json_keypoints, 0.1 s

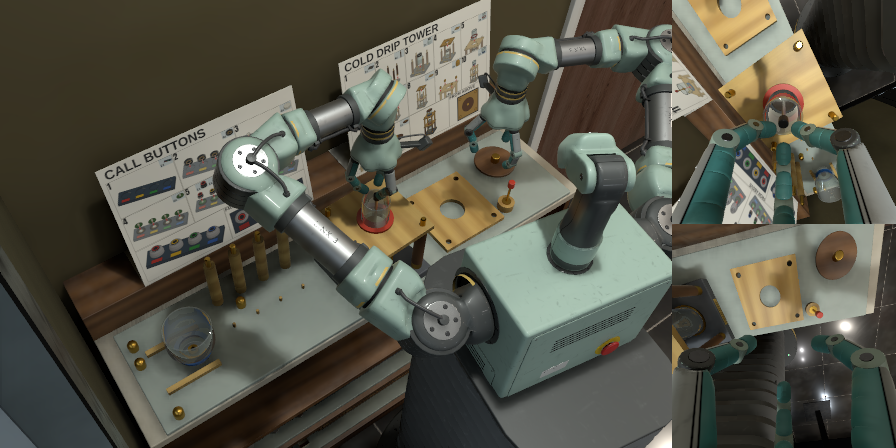R 419 -160 264, 0 0 -100, -52 -86 0, 70, tips 0 -43 147, 37 22 146, -37 21 146. L 410 130 287, 0 -1 -100, -98 -20 0, 20, tips 0 18 146, 16 -9 146, -15 -9 146. Base. Camera -392 571 1345, 56 -25 -79, -41 -91 0
{"right": {"points": [419.6, -160.2, 384.1, 442.6, -121.8, 264.0, 396.0, -198.9, 264.2], "thumb": [0.0, -43.2, 146.7], "index": [37.2, 21.6, 146.1], "middle": [-37.2, 21.4, 146.2]}, "left": {"points": [409.7, 130.9, 407.2, 390.0, 126.0, 287.3, 429.5, 134.0, 287.2], "thumb": [0.0, 18.1, 145.8], "index": [15.7, -9.4, 145.8], "middle": [-15.3, -9.4, 145.6]}, "base": [0.0, 0.0, 0.000]}

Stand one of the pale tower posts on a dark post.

{"right": {"points": [419.0, -160.3, 384.2, 442.2, -121.8, 264.1, 395.3, -199.4, 264.3], "index": [37.0, 21.4, 146.1], "middle": [-37.6, 21.5, 146.2]}, "left": {"points": [417.3, 186.2, 425.3, 391.2, 178.8, 305.3, 443.4, 192.2, 305.2], "thumb": [0.0, 24.9, 146.5], "index": [21.8, -12.7, 146.6], "middle": [-21.6, -12.6, 146.4]}, "base": [-0.1, -0.1, 0.000]}
